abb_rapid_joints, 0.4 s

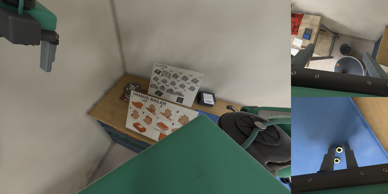R joints 79 120 -131 94 -87 39 -36, 80 -739 18, -1 0 -100, 12 -99 0, 23. L joints 150 15 -106 107 133 -115 -66, 379 99 619, 10 59 -80, 64 -66 -40, 110. Torso joints 811. Base. Head -30 49. Camera 120 -42 719, 57 -33 -75, -50 -87 0
T_ROB_R: MoveAbsJ [79.0,120.0,-131.0,94.3,-87.0,39.5,-35.9], vmax, fine, tool0;
T_ROB_R: g_MoveTo 22.8;
T_ROB_L: MoveAbsJ [150.3,15.5,-105.6,106.7,132.9,-114.8,-65.9], vmax, fine, tool0;
T_ROB_L: g_MoveTo 110.0;
Set_torso [810.6];
Set_base [0.0,0.0,0.0];
Set_head [-29.8,48.7];

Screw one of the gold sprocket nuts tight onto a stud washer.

T_ROB_R: MoveAbsJ [79.1,119.9,-131.1,94.2,-86.9,39.5,-36.0], vmax, fine, tool0;
T_ROB_R: g_MoveTo 8.8;
Set_head [-29.7,48.8];
